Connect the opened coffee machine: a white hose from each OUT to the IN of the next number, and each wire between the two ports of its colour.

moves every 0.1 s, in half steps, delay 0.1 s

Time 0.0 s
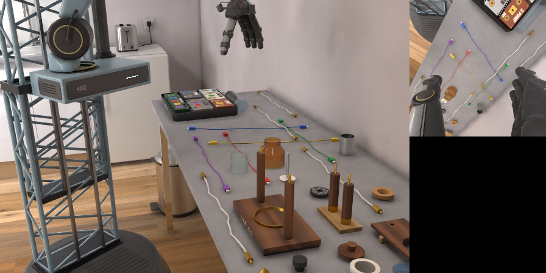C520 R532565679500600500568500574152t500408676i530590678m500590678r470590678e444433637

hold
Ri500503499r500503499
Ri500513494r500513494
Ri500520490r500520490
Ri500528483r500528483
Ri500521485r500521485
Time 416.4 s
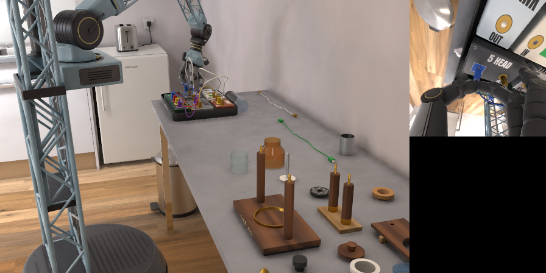C520 R473629806466591478556501417000t500488659i530596676m500506661r470596675e459488743

R510504503486500524500t500507496m500488493
R508504502492500516500t500508495m500487492
R503504499497500507500t500509495m500486491
hold
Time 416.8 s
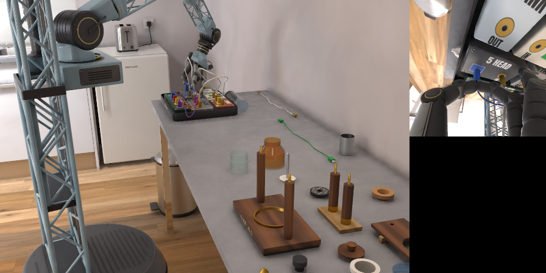C520 R475629806454584471556502417000t500488659i530595676m500506661r470595676e465500745

hold
R500502500
hold
hold
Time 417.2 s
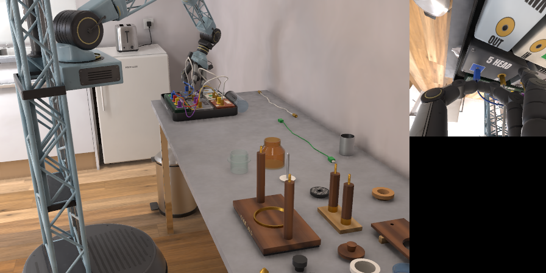C520 R475629806454584471556502417000t500488659i530595676m500506661r470595676e465501745

R498502499498500499500t500508495m500487492
R498506499496500494500t500506496i500499500m500489493
R496510500493500488500t500505497m500491495
R493512501492500485500m500492495
R493516501492498485500t500504498i500502499m500492496r500501500
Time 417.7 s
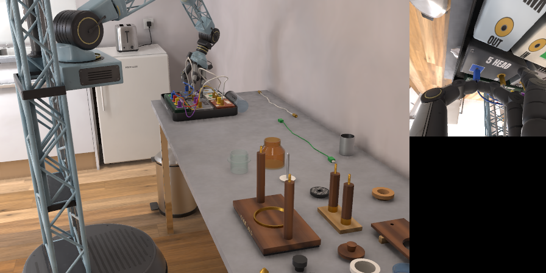C520 R474630806457585469556498417000t500488658i530594677m500506661r470595676e463500746

R496518498i500504498m500493496r500503498
R499520497i500506497m500493497r500505497
R499520497498500499500i500507496r500507497
R497522496i500507496m500494498r500507497
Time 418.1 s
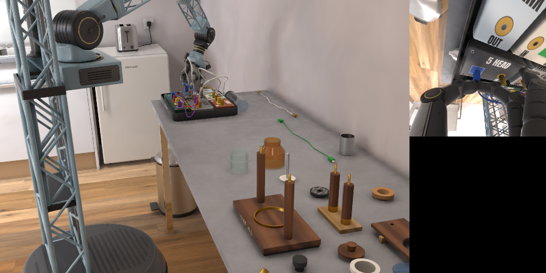C520 R474631807463586466556491418000t500488658i530597675m500507660r470597675e460500749

R496520498t500503499i500507497r500506497
R497524496i500506497r500504497
R497528496r500504497
R495530496i500502498r500503498
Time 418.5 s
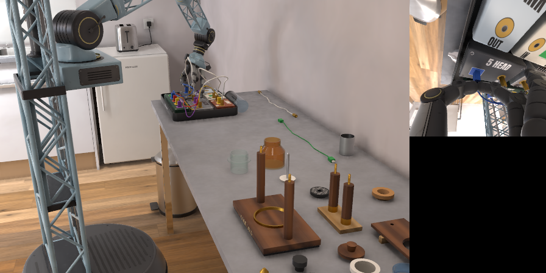C520 R474632807463586466556491418000t500489657i530606671m500507660r470605671e459501750

R495534496i500502499r500503499
R495536496i500502499r500502499
R502502501500500500500i500502499
Rr500501499
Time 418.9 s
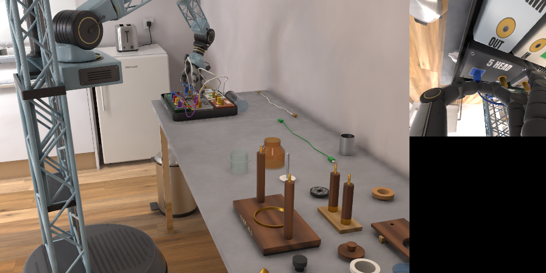C520 R474633807463587466556492418000t500489655i530609669m500508658r470609669e459501750

hold
hold
hold
hold
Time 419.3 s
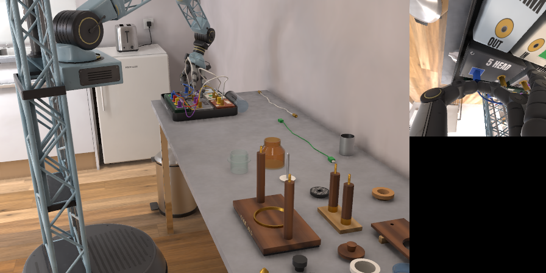C520 R474632807463587466556492418000t500488658i530610668m500507660r470610668e459500749

R499504502
R499502502
hold
hold
hold
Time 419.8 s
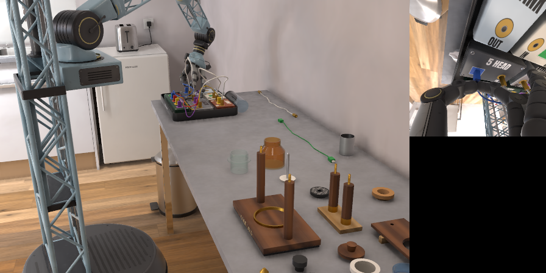C520 R474632807463587466556492418000t500488658i530610668m500507661r470610668e459500749

R500500500
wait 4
R500500500
hold
hold
hold
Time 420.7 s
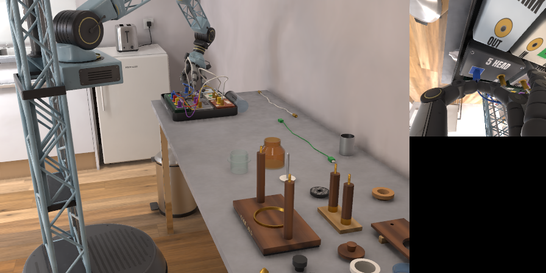C520 R474631807463587466556492418000t500488658i530610668m500506661r470610668e459499749

R500500500
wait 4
Rt500501499i500503498m500497498r500502499
Rt500496500i500509494m500505499r500508494
Rt500490500i500513490m500512499r500512491
Ri500512491m500514499r500512491
Rt500493500m500510500
hold
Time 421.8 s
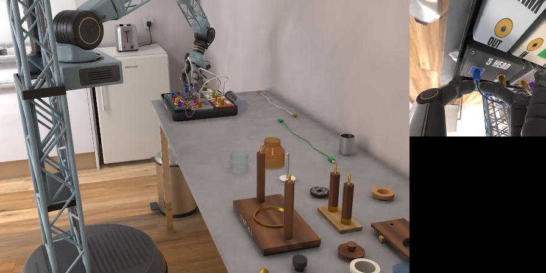C520 R474631807463587466556491418011t500481658i530621660m500516660r470621660e459499749

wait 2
Rt500499500
hold
R505496507500494500500
R515488520500484500500
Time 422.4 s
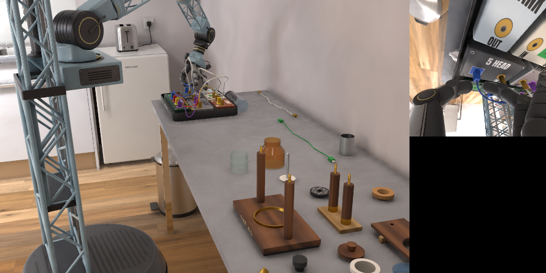C520 R474631807463587466556491418020t500478658i530625657m500521660r470625657e459499749

R529476532501472498500
R546462538504462495500
R567448532512450493500
R586438523519442487500
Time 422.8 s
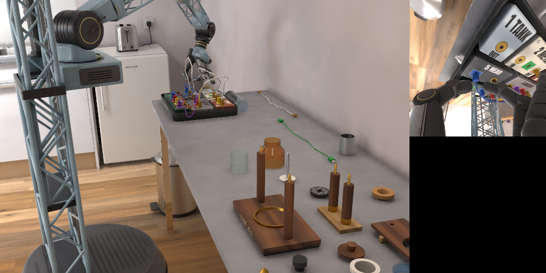C520 R482625813473588461573492432020t500477658i530625657m500521660r470625657e457503752

R599436512527438486500
R604438505528438487500
R609452481531444490500e532426433
R615468455533452491500e547422411
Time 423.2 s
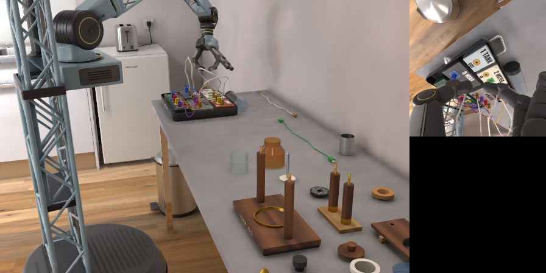C520 R502613816496596471595494468020t500477658i530625657m500521660r470625657e457493748

R619484428535460492500e558426397
R617492418535464492500e556434392
R610498417533468496500e544446403
R606500418532470498500e533460421
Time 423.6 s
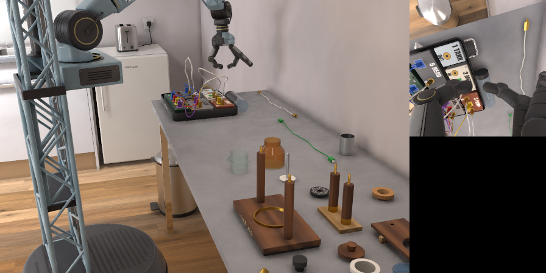C520 R526610803506600494600494495020t500477658i530625657m500521660r470625657e468479729

R600502411529474499500e531468426
R592506395529480500500e533474421
R579510380526488501500e532474420
R564514371524494500500e529478421
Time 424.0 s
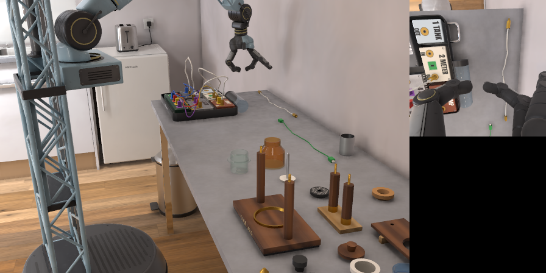C520 R546611784505599515599493512020t500477658i530625657m500521660r470625657e474473713

R552516368521498501500e525480424
R549516366520498501500e525488424
R549518366520498501500e529496425
R547520365519498502500e530504428
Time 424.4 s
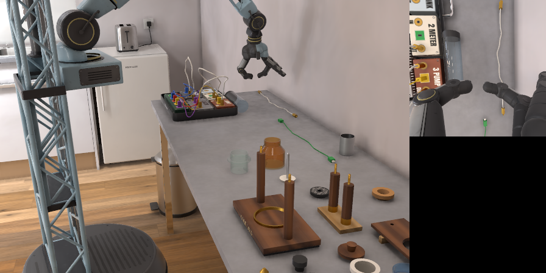C520 R556614758504595530599492513020t500477658i530625657m500521660r470625657e480469697

R545522369519500502500e534512430
R545528373517500501500e541522415
R543540377515502501500e547532401
R542552380513504502500
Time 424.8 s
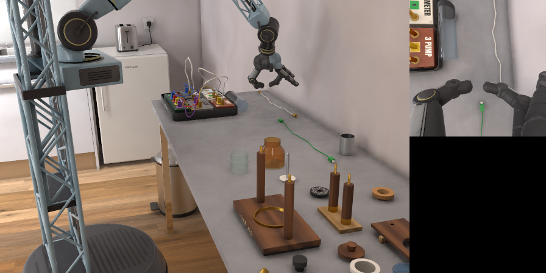C520 R565619731503591541599491512020t500477658i530625657m500521660r470625657e487471682

R539562386511506501500
R537566394509506500500
R531560408509506500500
R521542433507506499500
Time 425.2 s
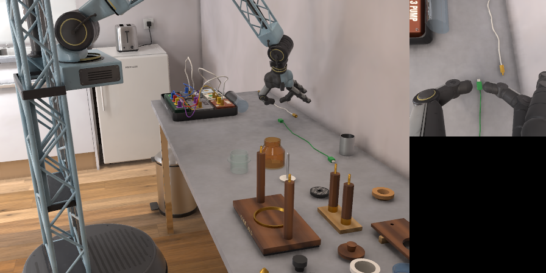C520 R573632708504588548599491508020t500477658i530625657m500521660r470625657e496481662

R513526460
R509514477
R504510487500502500500
hold
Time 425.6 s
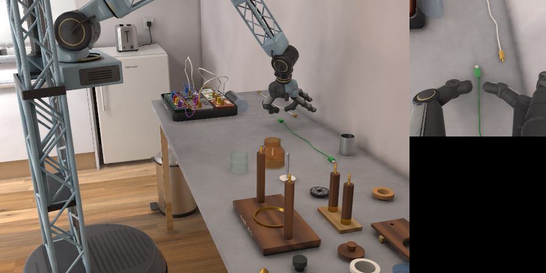C520 R576637700505586550599490506020t500477658i530625657m500521660r470625657e500488653

hold
hold
R500500500
R502504501500496500500
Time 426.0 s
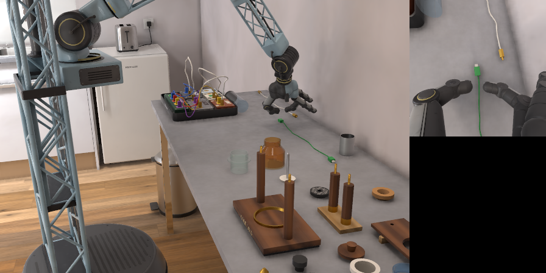C520 R576637700506586550599490505020t500477658i530625657m500521660r470625657e500488652

R504510506500490500500
R507520512500482500500
R507528517500476500500
R507532514500478500500
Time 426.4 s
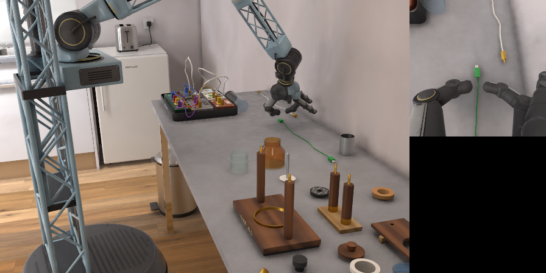C520 R577640701501586550599490514020t500477658i530625657m500521660r470625657e502491653

R505532509500486500500
R503526504
hold
hold
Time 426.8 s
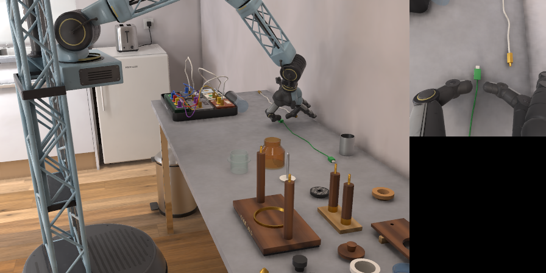C520 R578646703497586550597491523020t500477658i530625657m500521660r470625657e505499655

hold
hold
R500502500
R500504500
R500508500
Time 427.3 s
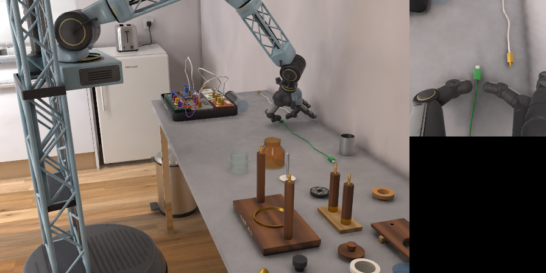C520 R578646703497586550597490522020t500477658i530625657m500521660r470625657e505499654

R498510499
R497510501
R497510501
R500508500
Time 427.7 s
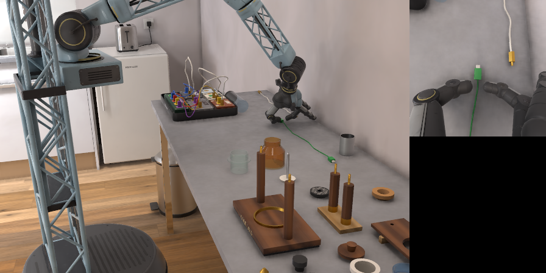C520 R578648703497586550597490522020t500477658i530625657m500521660r470625657e505501654

R500508500
R500506500
R498506499
R500506500
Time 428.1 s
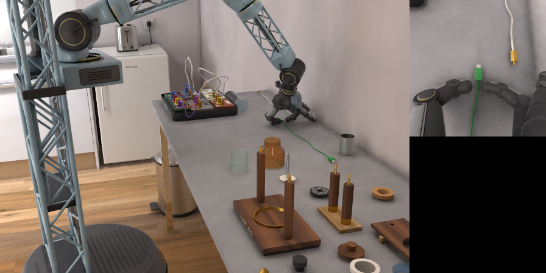C520 R578650703497586550597491522020t500477658i530625657m500521660r470625657e506502654

R500508500
R500500500
hold
hold
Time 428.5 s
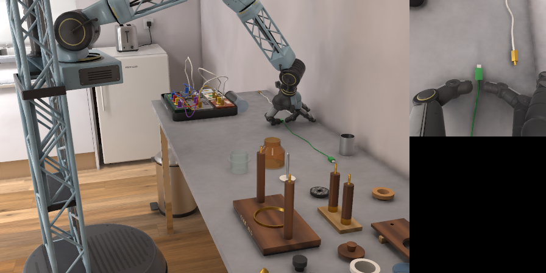C520 R578650703497586550597491522019t500478657i530625657m500521660r470625657e506502654

Rt500499501
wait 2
Rt500501501m500498500
Rt500505500m500495500
Rm500495500
Rm500495500
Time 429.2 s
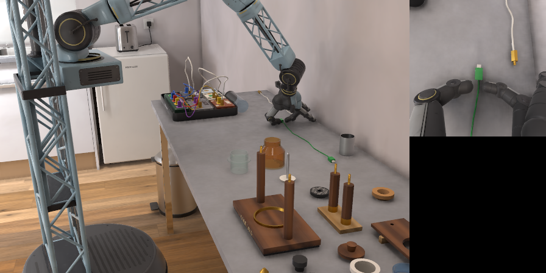C520 R578650703497586550597491522015t500480658i530625657m500518660r470625657e506502654

Rt500503500m500495500
Rt500503500m500495500
Rt500503500m500495500
Rt500504500m500495500
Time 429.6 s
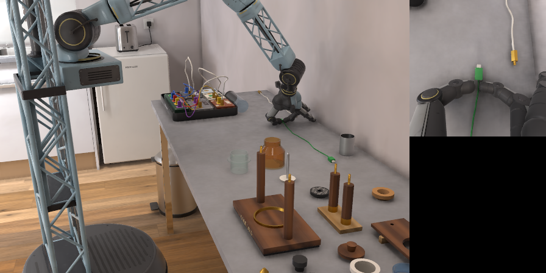C520 R578650703497586550597490522005t500483658i530625657m500512660r470625657e506502654

Rt500504500m500495500
Rt500504500m500495500
Rt500504500m500495500
Rt500505500m500495500
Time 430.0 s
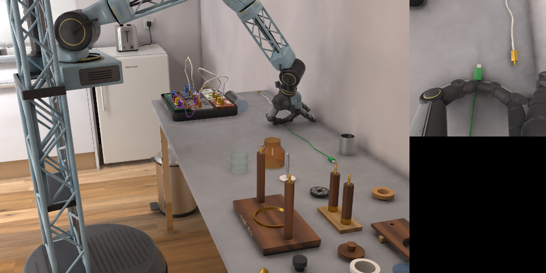C520 R578650703497586550597490522000t500487658i530625657m500507661r470625657e506502654

hold
Rt500505499
R500502500t500502498i500499501m500495497
Rt500505496i500496503m500490494r500497503
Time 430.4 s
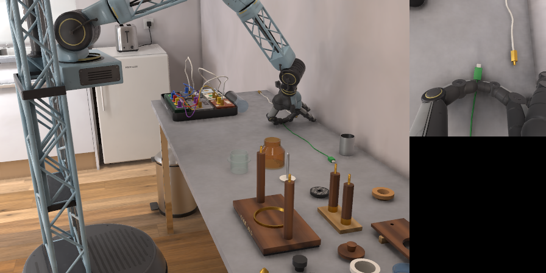C520 R578650703497586550597490522000t500488659i530625657m500507662r470625657e506502654

R500500500t500508495i500493506m500486491r500493506
R500494500t500509495i500493506m500485491r500491508
R500488500i500492506r500492506
R500478500t500506496i500492506m500489493r500492506
